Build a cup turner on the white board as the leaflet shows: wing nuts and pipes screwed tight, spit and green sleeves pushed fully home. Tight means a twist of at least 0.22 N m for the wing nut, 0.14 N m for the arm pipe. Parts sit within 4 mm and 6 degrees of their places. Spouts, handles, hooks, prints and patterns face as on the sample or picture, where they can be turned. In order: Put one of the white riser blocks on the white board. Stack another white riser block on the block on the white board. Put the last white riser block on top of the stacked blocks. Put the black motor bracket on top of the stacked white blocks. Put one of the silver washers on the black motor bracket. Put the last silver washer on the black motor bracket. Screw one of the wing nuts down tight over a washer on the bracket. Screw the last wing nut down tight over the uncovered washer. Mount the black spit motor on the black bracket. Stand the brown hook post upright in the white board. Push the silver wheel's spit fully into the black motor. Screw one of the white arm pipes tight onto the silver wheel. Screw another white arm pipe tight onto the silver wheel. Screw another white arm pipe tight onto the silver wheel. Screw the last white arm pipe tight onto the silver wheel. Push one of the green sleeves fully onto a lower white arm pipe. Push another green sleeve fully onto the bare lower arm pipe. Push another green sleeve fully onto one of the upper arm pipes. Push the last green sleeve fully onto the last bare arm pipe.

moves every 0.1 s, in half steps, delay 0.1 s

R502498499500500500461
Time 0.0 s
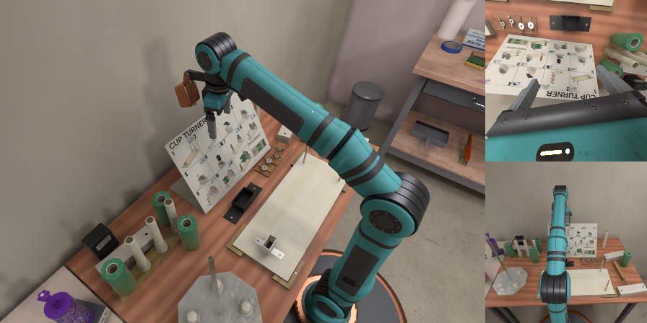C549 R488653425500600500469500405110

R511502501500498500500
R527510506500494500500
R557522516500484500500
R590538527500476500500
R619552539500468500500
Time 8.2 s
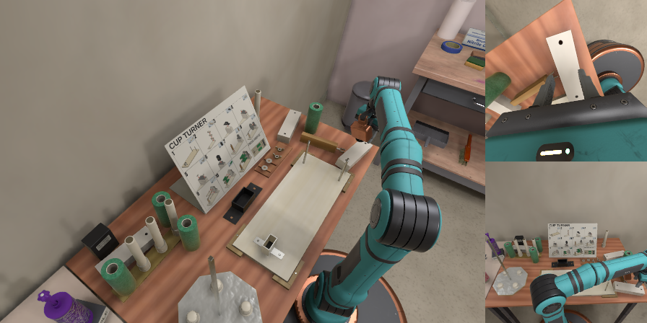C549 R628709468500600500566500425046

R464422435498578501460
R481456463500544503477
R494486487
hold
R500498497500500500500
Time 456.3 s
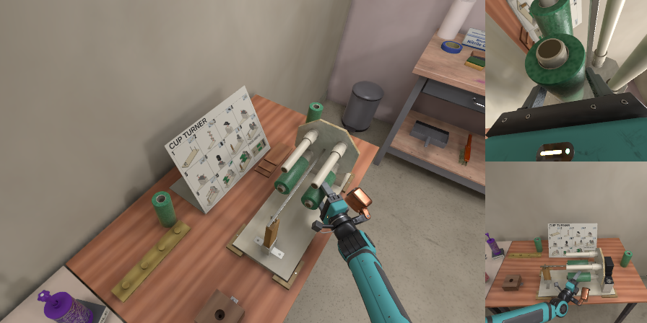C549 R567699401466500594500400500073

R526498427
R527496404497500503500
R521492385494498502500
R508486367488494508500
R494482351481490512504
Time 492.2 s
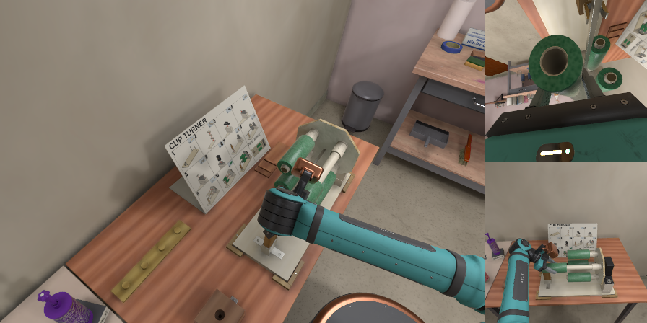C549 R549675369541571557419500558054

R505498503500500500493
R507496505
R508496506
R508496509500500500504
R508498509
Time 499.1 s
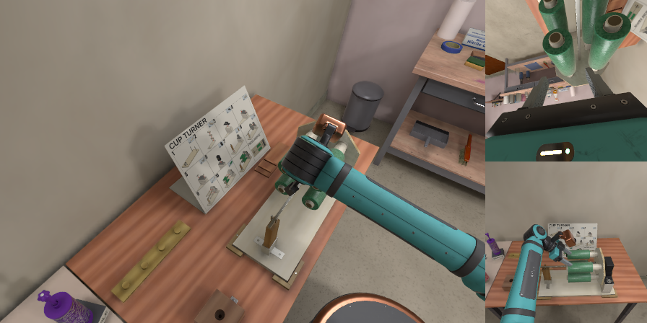C549 R561654386540572557419499558072

R489452478
R494468487
R496482493
hold
hold
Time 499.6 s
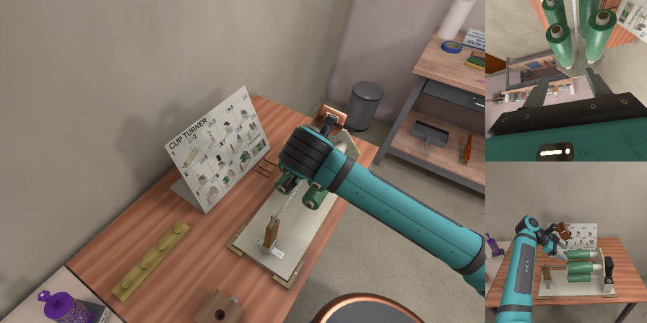C549 R558645382540572556419500558072

hold
hold
hold
hold
hold
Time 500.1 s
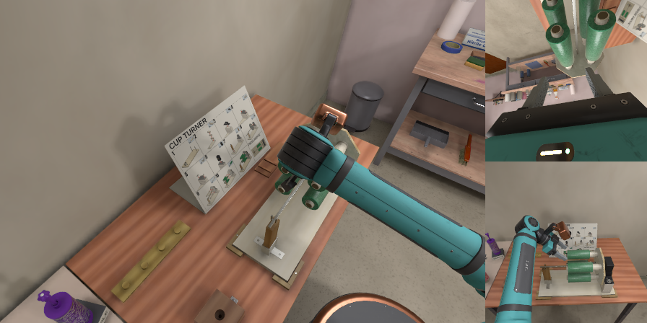C549 R558645382540572556419500559072

hold
hold
hold
hold
hold
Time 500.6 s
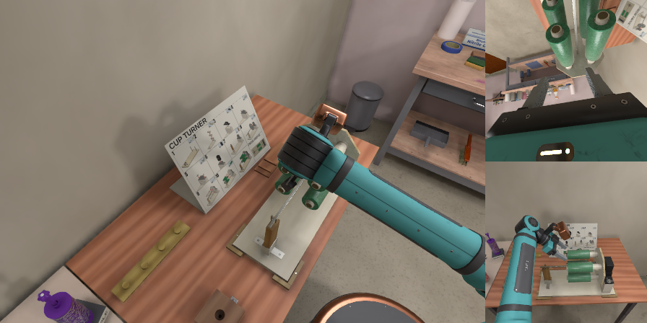C549 R558645382540572556419500559072

done
